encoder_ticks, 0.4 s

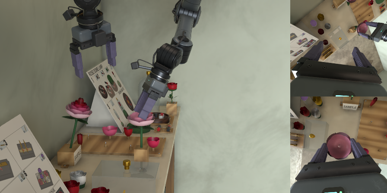R joints 21 51 -96 124 23 -64 -125, 260 -129 195, 44 14 -89, 31 -95 0, 74. L joints 75 47 -88 127 -70 -9 -60, 351 106 382, 0 -32 -95, -72 -66 23, 94. Torso joints 684. Base. Camera 65 1270 565, 12 -97 -22, -99 -13 0
2291,2630,953,3464,2312,1325,630,74,2904,2587,1047,3496,1248,1944,1365,94,684,0,0,2048

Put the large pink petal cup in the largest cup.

2291,2631,957,3463,2305,1326,634,89,2904,2587,1047,3496,1248,1944,1365,94,684,0,0,2048
